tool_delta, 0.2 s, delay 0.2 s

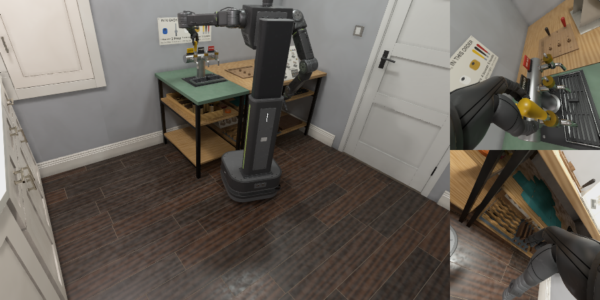R 521 855 1996, 20 98 -2, -40 10 91, 81, tips 13 -10 103, 18 89 104, 3 90 105, -10 90 102, -24 88 86. L -219 435 2215, -1 100 -2, -33 -3 -94, 37, tips 12 -15 105, 20 -64 106, 5 -64 105, -8 -34 55, -18 -33 49. Base. Camera 1515, 3 55 84, 100 -5 0

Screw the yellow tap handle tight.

R500500500500500500500t500500500i500500500m500500500r500500500l500500500 L502498498502502388499t500500500i500500500m500501500r500500500l500500500 B500500500
